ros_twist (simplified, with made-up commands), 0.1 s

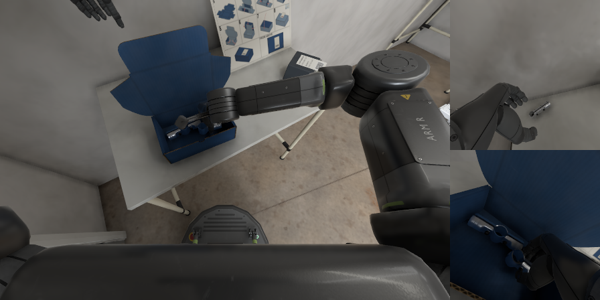R 467 63 27, 0 0 -100, 91 42 0, 27, tips 15 23 124, 21 64 125, 4 68 125, -13 66 121, -28 63 109. L 648 314 284, 14 -7 -99, -67 -74 -4, 57, tips 15 -11 124, 22 -82 126, 4 -82 126, -13 -83 121, -27 -85 109. Base. Head 0 55. Camera 131 2 485, 45 0 -89, 0 -100 0

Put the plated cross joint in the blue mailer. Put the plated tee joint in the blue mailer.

right_twist: {linear: {x: 0.000, y: 0.000, z: 0.000}, angular: {x: 0.00, y: 0.00, z: 0.00}}
right_gripper: {position: 0.030}
right_thumb: {thumb_x: 0.002, thumb_y: -0.031, thumb_z: -0.003}
right_index: {index_x: 0.001, index_y: 0.037, index_z: 0.000}
right_middle: {middle_x: -0.001, middle_y: 0.034, middle_z: 0.002}
right_ring: {ring_x: -0.001, ring_y: 0.028, ring_z: 0.001}
right_little: {little_x: 0.000, little_y: 0.037, little_z: 0.000}
left_twist: {linear: {x: 0.080, y: 0.099, z: -0.189}, angular: {x: -0.06, y: 0.03, z: 0.07}}
left_gripper: {position: 0.057}
left_thumb: {thumb_x: 0.000, thumb_y: 0.000, thumb_z: 0.000}
left_index: {index_x: 0.000, index_y: 0.000, index_z: 0.000}
left_middle: {middle_x: 0.000, middle_y: 0.000, middle_z: 0.000}
left_ring: {ring_x: 0.000, ring_y: 0.000, ring_z: 0.000}
left_little: {little_x: 0.000, little_y: 0.000, little_z: 0.000}
cmd_vel: {linear: {x: 0.000, y: 0.000}, angular: {z: 0.00}}
head: {pan: 0.00, tilt: 0.00}
